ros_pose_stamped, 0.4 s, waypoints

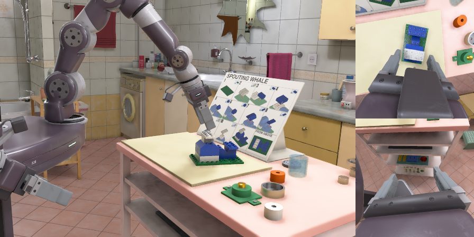R 275 -212 93, 42 70 -58, 87 -49 4, 94. L 489 318 139, 37 19 -91, 45 -90 -1, 72. Base. Camera 692 -799 391, -25 94 -21, 96 26 2
right_pose: {position: {x: 0.2749, y: -0.2119, z: 0.0933}, orientation: {x: -0.762, y: -0.458, z: -0.405, w: 0.214}}
right_gripper: {position: 0.0940}
left_pose: {position: {x: 0.4889, y: 0.3183, z: 0.1392}, orientation: {x: -0.952, y: -0.223, z: -0.205, w: 0.053}}
left_gripper: {position: 0.0724}
base: {forward: 0.0000, left: 0.0000, turn_left: 0.000}

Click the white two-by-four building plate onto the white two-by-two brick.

right_pose: {position: {x: 0.2742, y: -0.2122, z: 0.0932}, orientation: {x: -0.761, y: -0.458, z: -0.406, w: 0.214}}
left_pose: {position: {x: 0.4503, y: 0.2975, z: 0.1951}, orientation: {x: -0.951, y: -0.226, z: -0.203, w: 0.058}}
